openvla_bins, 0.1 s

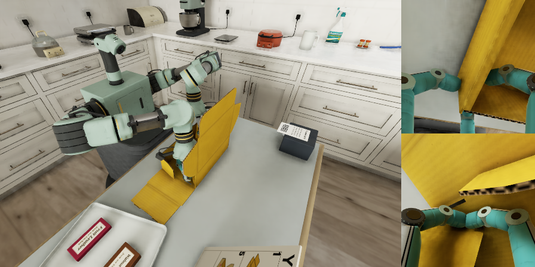R -37 156 653, 10 91 39, 13 -40 91, 0, tips 0 -9 130, 4 0 130, -10 3 132. L -15 -12 808, 7 84 53, 30 49 -82, 23, tips 0 28 134, 16 -9 129, -9 -6 123. Base. Camera 555, -1 -76 -64

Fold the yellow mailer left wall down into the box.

128 128 128 128 128 128 14 128 128 128 128 128 128 128 128 128 129 128 128 131 138 134 17 128 128 128 128 128 128 128 127 131 128 128 128
